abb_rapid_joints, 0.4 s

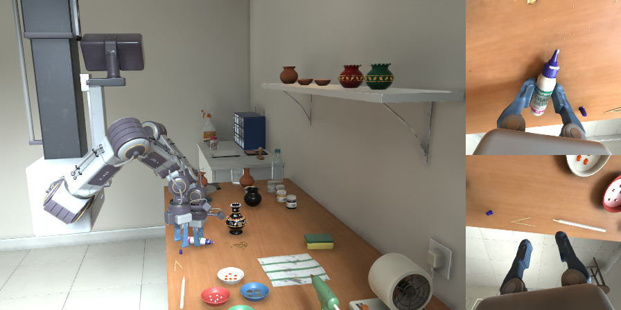R joints 139 22 45 120 49 -28 -22, 338 -148 115, 0 0 -100, 38 -93 0, 38. L joints 124 -14 24 90 15 -33 -10, 408 53 15, 0 0 -100, -44 -90 0, 24. Torso joints 361. Base. Camera 302 -1251 611, 18 96 -21, 98 -18 -1
T_ROB_R: MoveAbsJ [139.2,22.0,45.0,120.2,49.0,-28.4,-21.8], vmax, fine, tool0;
T_ROB_R: g_MoveTo 38.0;
T_ROB_L: MoveAbsJ [124.0,-13.7,24.0,90.1,14.9,-32.8,-9.8], vmax, fine, tool0;
T_ROB_L: g_MoveTo 23.7;
Set_torso [361.3];
Set_base [0.0,0.0,0.0];

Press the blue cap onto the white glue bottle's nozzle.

T_ROB_L: MoveAbsJ [130.5,-10.8,25.2,95.4,13.4,-32.1,-11.9], vmax, fine, tool0;
T_ROB_L: g_MoveTo 23.0;
Set_base [0.0,0.2,0.0];
